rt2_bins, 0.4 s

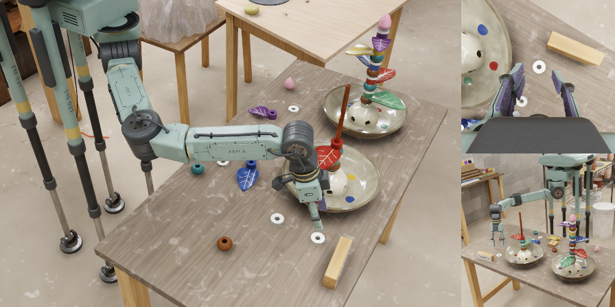R 911 -76 95, 25 14 -96, 45 -89 -1, 52. Base. Camera 1155 -851 998, -40 63 -67, 84 55 0

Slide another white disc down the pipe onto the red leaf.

0 136 130 110 128 127 138 144 128 128 128
